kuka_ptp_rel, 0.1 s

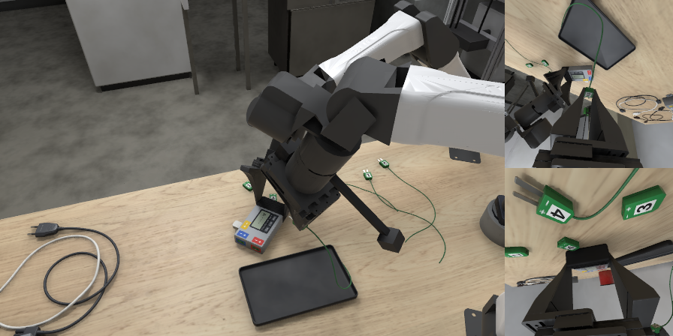R joints 39 44 71 30 65 -31, 463 85 25, 14 65 -75, -98 22 0, 64. L joints 8 -1 93 66 78 -22, 373 239 178, 34 -25 -91, 53 85 -4, 15. Camera 321 612 627, 24 -70 -67, -95 -30 -3

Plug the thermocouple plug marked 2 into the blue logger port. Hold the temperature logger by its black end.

R: PTP_REL {A1 -0.04, A2 0.01, A3 0.00, A4 -0.01, A5 -0.08, A6 -0.10}
R: GRIP(53.6)
L: PTP_REL {A1 -1.18, A2 2.70, A3 -3.49, A4 1.06, A5 -1.20, A6 -4.51}
L: GRIP(4.8)
